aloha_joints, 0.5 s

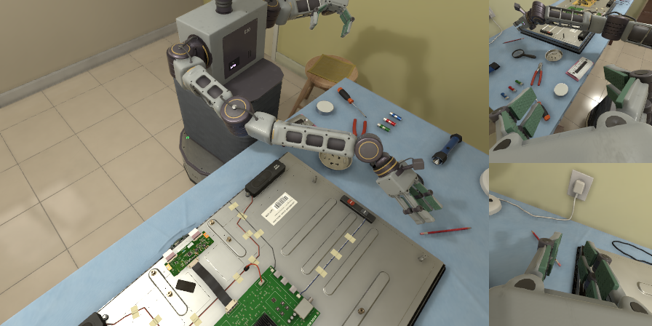R joints 86 16 -70 38 -143 39 37, 984 -225 107, 91 -5 -41, -4 -100 2, 41. L joints 72 68 -29 130 -67 75 18, 419 140 265, 36 -71 -61, -79 -58 20, 110. Torso joints 58. Camera 856 -833 818, -39 46 -80, 75 66 0
[1.263, 1.194, -0.507, 2.273, -1.161, 1.303, 0.321, 0.98, 1.495, 0.278, -1.215, 0.668, -2.488, 0.685, 0.644, 0.37, 0.058]

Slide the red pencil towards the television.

[1.264, 1.193, -0.508, 2.273, -1.162, 1.303, 0.322, 0.98, 1.559, 0.480, -1.151, 1.045, -2.281, 1.106, 0.561, 0.83, 0.058]
